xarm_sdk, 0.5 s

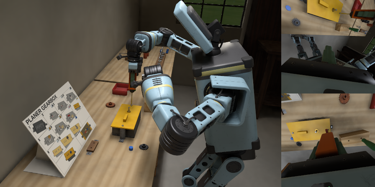R 468 -113 245, 1 0 -100, 13 -99 0, 42. L 316 135 291, 0 -64 -77, -1 -77 64, 0. Base. Camera 231 1200 815, 13 -89 -44, -99 -16 4
right.set_servo_cartesian([467.7, -113.1, 245.4, 179.7, -0.8, 7.3])
right.set_gripper_position(324)
left.set_servo_cartesian([315.7, 135.5, 290.9, 140.1, -0.5, -0.7])
left.set_gripper_position(0)
base.move(0.0, 0.0, 0.0)

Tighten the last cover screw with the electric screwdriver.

right.set_servo_cartesian([467.9, -113.5, 235.9, 179.9, -0.5, 7.4])
right.set_gripper_position(246)
left.set_servo_cartesian([316.5, 135.3, 291.3, 140.1, -0.5, -0.7])
base.move(-0.1, -0.1, 0.0)
